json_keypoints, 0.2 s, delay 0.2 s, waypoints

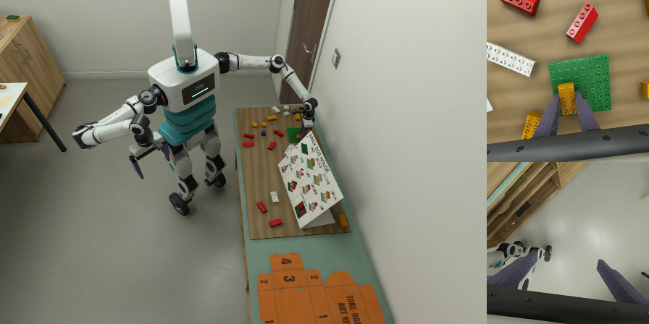R 303 -403 332, 0 0 -100, 0 -100 0, 128. L 512 493 37, 0 0 -100, -74 67 0, 30. Base. Camera 1095 -690 1336, -42 46 -78, 71 70 3
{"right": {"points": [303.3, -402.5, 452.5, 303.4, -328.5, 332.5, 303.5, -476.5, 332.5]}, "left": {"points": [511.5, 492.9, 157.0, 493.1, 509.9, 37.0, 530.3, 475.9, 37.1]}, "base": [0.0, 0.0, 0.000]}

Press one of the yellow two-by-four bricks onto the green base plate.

{"right": {"points": [303.7, -402.4, 452.5, 303.7, -328.4, 332.5, 303.8, -476.4, 332.5]}, "left": {"points": [512.1, 493.1, 136.5, 504.6, 499.5, 16.5, 519.3, 486.0, 16.5]}, "base": [0.1, 0.0, 0.000]}
